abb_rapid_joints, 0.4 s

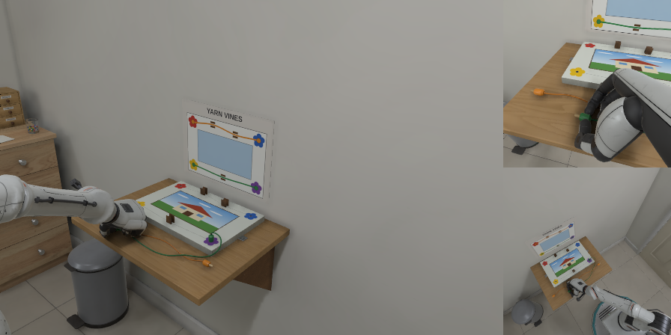R joints -25 -9 129 10 15 25, 532 289 -3, 5 51 -86, 100 -9 1, 2, tips 26 48 154, 26 80 156, 9 62 97, -14 57 87, -30 57 78. Torso joints 237. Base. Camera -66 -666 690, 75 54 -39, 60 -80 4
MoveAbsJ [-24.9,-9.0,129.3,10.0,14.8,24.7], vmax, fine, tool0;
g_MoveTo 1.6;
Set_thumb [25.9,48.1,153.6];
Set_index [26.5,80.2,156.0];
Set_middle [9.0,61.7,97.2];
Set_ring [-14.1,57.3,87.3];
Set_little [-30.0,56.7,78.5];
Set_torso [237.0];
Set_base [0.0,0.0,0.0];

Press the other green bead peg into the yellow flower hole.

MoveAbsJ [-25.0,-9.0,129.3,9.7,14.7,25.0], vmax, fine, tool0;
g_MoveTo 0.0;
Set_thumb [25.6,56.2,150.9];
Set_index [27.7,72.7,152.5];
Set_middle [9.1,62.2,90.8];
Set_ring [-13.9,59.0,81.0];
Set_little [-30.0,58.4,73.7];
Set_base [0.0,0.1,0.0];
